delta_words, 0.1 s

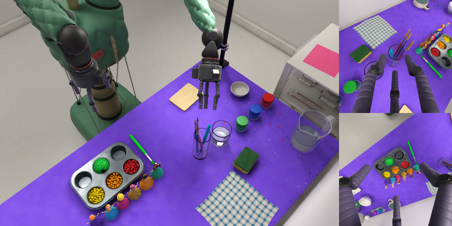R -264 769 604, 0 100 0, 74 0 68, 102. L 118 874 638, -8 62 -78, -83 -47 -29, 45. Camera 1860, -2 82 57, 100 2 0

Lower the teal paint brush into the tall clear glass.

R right 0 tipaway 0 L left 8 up 26 away 18 tipaway 0 open 17
